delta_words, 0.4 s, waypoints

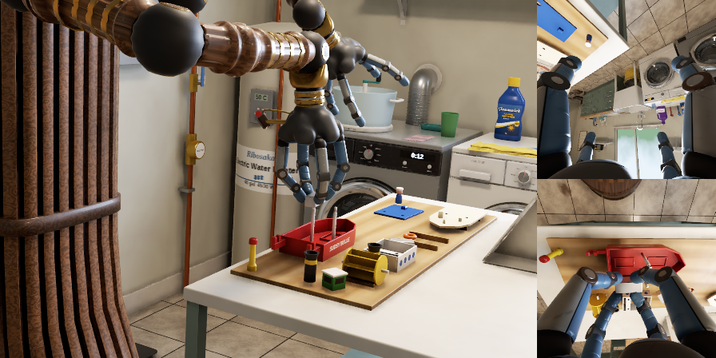R 111 365 1547, 11 99 0, 96 -10 25, 29, tips 0 -24 178, 24 -2 177, -3 25 177, -27 3 178. L 278 221 2101, 62 73 27, -75 45 49, 195, tips 0 110 179, 110 0 179, 0 -110 179, -110 0 179. Base. Camera 498, 1 22 98, 100 -6 0

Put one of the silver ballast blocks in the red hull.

R down 9 near 1 cw 1 close 15t499508496i492509496m510490495r513490493 L right 0i500500500m500500500r500500500 B500500500
